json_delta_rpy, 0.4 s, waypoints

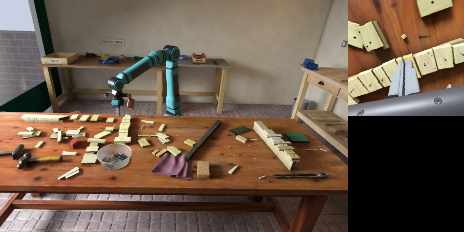R 495 -389 868, -1 0 -100, -100 5 1, 1. Base. Camera 1886 -17 1543, -90 1 -44, 0 100 4

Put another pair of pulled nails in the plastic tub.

{"arm": {"position": {"x": 190.2, "y": 22.9, "z": 0.4}, "rotation": {"roll": -0.1, "pitch": -0.5, "yaw": -8.7}, "grip": 0.02}, "base": {"forward": 0.1, "left": 0.1, "turn_left": 0.0}}
